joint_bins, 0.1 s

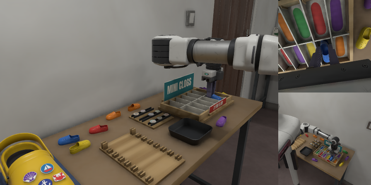R joints 9 88 94 105 -87 -87 -93, 476 -435 51, 1 0 -100, -37 -93 0, 20. Torso joints 630. Base. Camera 403 515 385, 40 -85 -33, -91 -41 -3

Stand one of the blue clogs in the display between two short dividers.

128 127 129 127 129 129 128 80 128 128 128 128
